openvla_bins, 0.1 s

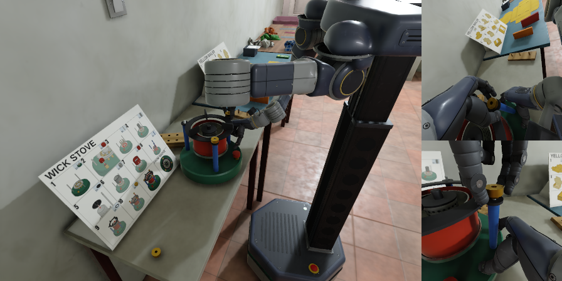R 79 3 1050, -48 85 23, -60 -50 62, 76, tips 15 1 124, 23 92 126, 6 93 125, -10 41 66, -21 39 59. L 77 -112 973, 5 81 59, 27 56 -79, 32, tips 15 -23 125, 24 -70 126, 6 -70 125, -10 -40 66, -21 -39 60. Base. Camera 700, -4 -80 -59

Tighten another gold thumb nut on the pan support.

128 128 128 128 128 128 193 128 128 128 128 128 128 128 128 128 128 128 128 128 128 128 128 128 128 127 105 110 85 128 128 128 128 128 128 128 128 128 128 128 128 128 128 128 128 128 128
